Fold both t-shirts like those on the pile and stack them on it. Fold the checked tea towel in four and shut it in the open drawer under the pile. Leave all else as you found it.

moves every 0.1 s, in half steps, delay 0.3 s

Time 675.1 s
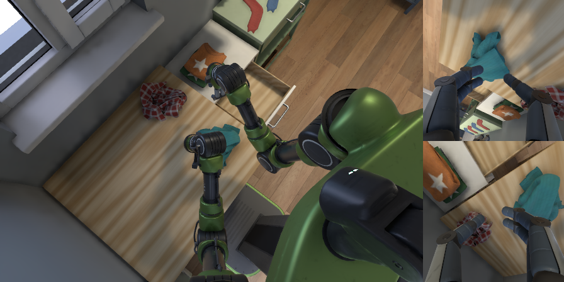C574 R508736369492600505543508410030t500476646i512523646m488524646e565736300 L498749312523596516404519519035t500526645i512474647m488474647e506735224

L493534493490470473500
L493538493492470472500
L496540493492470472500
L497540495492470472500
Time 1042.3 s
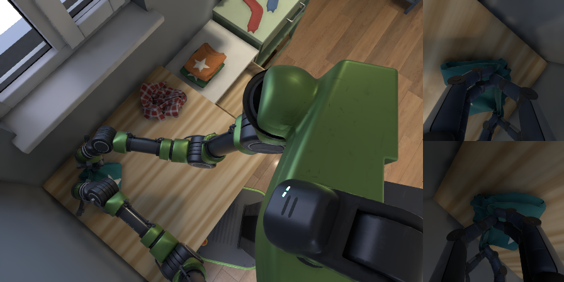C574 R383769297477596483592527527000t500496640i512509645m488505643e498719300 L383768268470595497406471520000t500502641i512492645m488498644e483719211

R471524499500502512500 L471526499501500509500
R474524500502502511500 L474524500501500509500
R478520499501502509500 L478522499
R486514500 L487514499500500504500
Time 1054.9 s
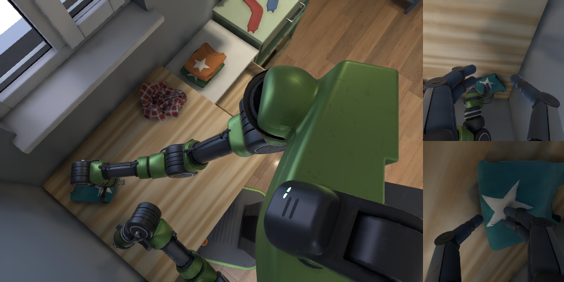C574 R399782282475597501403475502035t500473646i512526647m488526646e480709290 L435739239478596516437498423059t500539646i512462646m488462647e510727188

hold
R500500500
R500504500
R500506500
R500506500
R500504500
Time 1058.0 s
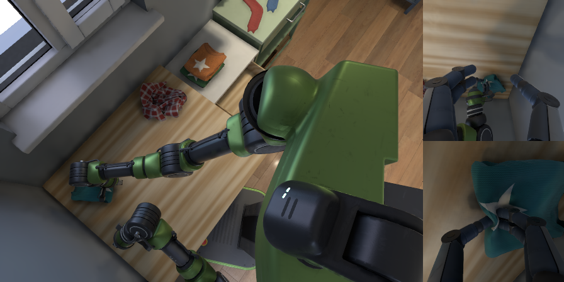C574 R397785282476597501403476502002t500493638i512511643m488512642e478707290 L435739239478596516437498423059t500539646i512462646m488462647e510727188

R496504500
R496504500t500511495i500488495m500487495
R496504500t500513494i500487495m500486495
R496504500t500514493i500486494m500486494
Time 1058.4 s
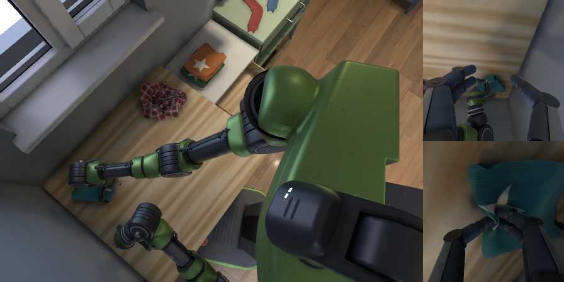C574 R396785282476597501403476502000t500493640i512510644m488511644e476706289 L435739239478596516437498423059t500539646i512462646m488462647e510727188

R496504500m500486494
R496504500m500486494
R496504500
R496504500
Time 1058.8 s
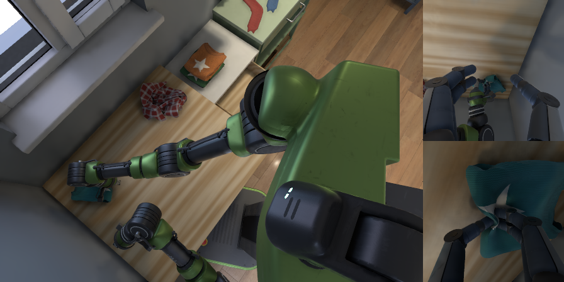C574 R395785282476597501403476502000t500493640i512509644m488510644e475705289 L435739239478596516437498423059t500539646i512462646m488462647e510727188

hold
hold
hold
R501506502
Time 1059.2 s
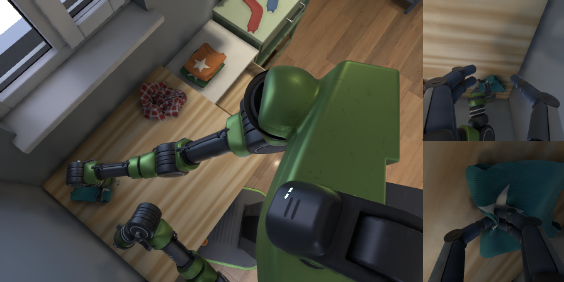C574 R394785282476597501403476502000t500493640i512509644m488510644e474704289 L435739239478596516437498423059t500539646i512462646m488462647e510727188

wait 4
R500492500500500504500
R500482500501500509500
R500470500501500513500
R500462500501500516500t500515493
R497454499501500516500m500486494
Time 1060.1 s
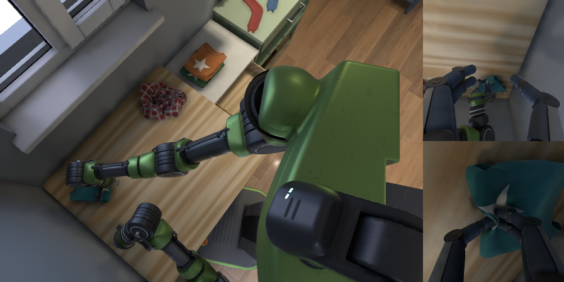C574 R394785282475597501403475502000t500493640i512509644m488510644e474704289 L435739239478596516437498423059t500539646i512462646m488462647e510727188

R493452500499502517500i500486494
R488452500500504519500m500485493
R486454500500506519500i500485494
R483454499501504516500
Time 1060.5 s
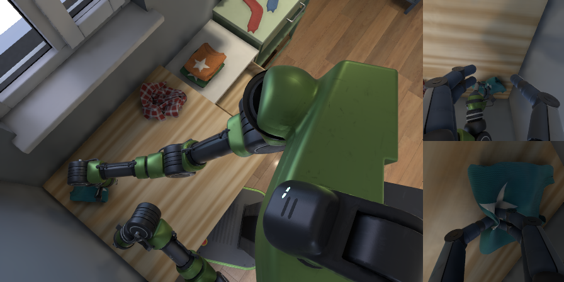C574 R393779282467594501406467502000t500494640i512509644m488510645e481710290 L435739239478596516437498423059t500539646i512462646m488462647e510727188

R481456500501504516500t500515492i500485493m500484493
R481462500501504513500
R483468499500504512500
R487478499i500485493
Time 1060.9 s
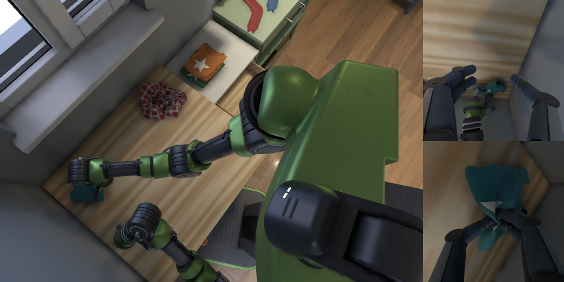C574 R390771282457590502410457504000t500494641i512509645m488510645e484712290 L435739239478596516437498423059t500539646i512462646m488462647e510727188

R494488499500502504500
hold
hold
hold
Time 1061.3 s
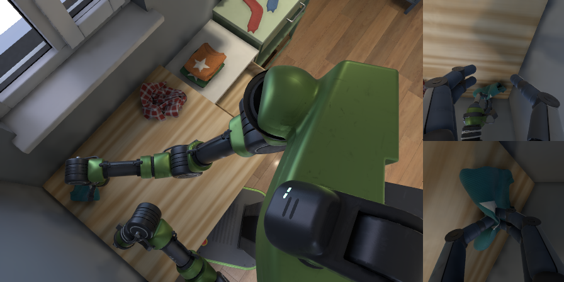C574 R387765282451587503413451506000t500494641i512509645m488510645e485712290 L435739239478596516437498423059t500539646i512462646m488462647e510727188

hold
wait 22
R497486499499502503500
R494474499496502505500
R493464500494504509500
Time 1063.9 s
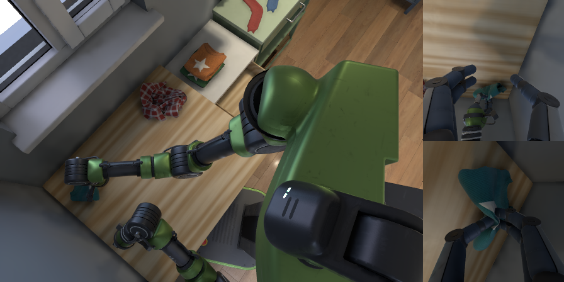C574 R387765282451587504413450506000t500494641i512509645m488510645e485712290 L435739239478596516437498423059t500539646i512462646m488462647e510727188

R493460500493506511500
R491458501493506511500
R491458501495506510500
R491458501493506511500
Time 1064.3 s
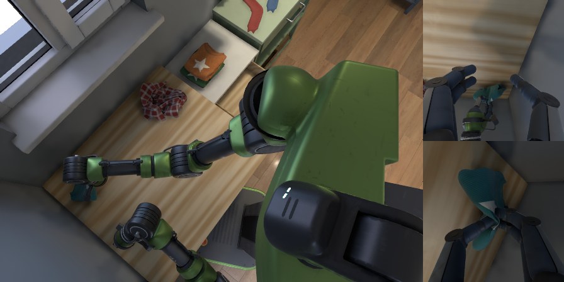C574 R385761282448585503415448509000t500494641i512509645m488510645e485712290 L435739239478596516437498423059t500539646i512462646m488462647e510727188

R494458501494506513500
R494456501493506511500
R497456502493508511500
R497458502491508513500
